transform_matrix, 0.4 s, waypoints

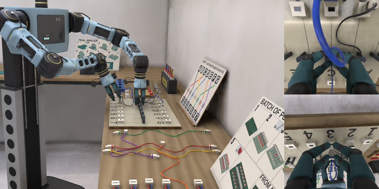R 394 174 73, 35 30 -89, -54 84 7, 4, tips 19 -10 131, 19 10 131, -19 13 132, -19 -13 132. L 499 243 43, 0 0 -100, -54 84 0, 1, tips 18 6 130, 19 -10 131, -19 -9 130, -19 8 130. Base. Camera 1314 -1292 509, -45 86 -24, 88 47 3
right matrix: -0.764 -0.540 0.354 0.394 -0.453 0.839 0.302 0.174 -0.460 0.071 -0.885 0.073; gripper: 0.004; thumb: 0.019 -0.010 0.131; index: 0.019 0.010 0.131; middle: -0.019 0.013 0.132; ring: -0.019 -0.013 0.132
left matrix: -0.844 -0.536 -0.002 0.499 -0.536 0.844 0.004 0.243 0.000 0.005 -1.000 0.043; gripper: 0.001; thumb: 0.018 0.006 0.130; index: 0.019 -0.010 0.131; middle: -0.019 -0.009 0.130; ring: -0.019 0.008 0.130
base: 0.000 0.000 0.000

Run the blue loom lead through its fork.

right matrix: -0.765 -0.540 0.352 0.393 -0.447 0.838 0.314 0.174 -0.464 0.083 -0.882 0.060; thumb: 0.019 -0.009 0.131; index: 0.019 0.009 0.131; middle: -0.019 -0.024 0.107; ring: -0.019 0.024 0.108
left matrix: -0.844 -0.536 0.001 0.495 -0.536 0.844 -0.002 0.249 0.001 -0.002 -1.000 0.030; gripper: 0.000; thumb: 0.018 0.002 0.129; index: 0.019 -0.002 0.127; middle: -0.019 -0.002 0.127; ring: -0.019 0.002 0.127
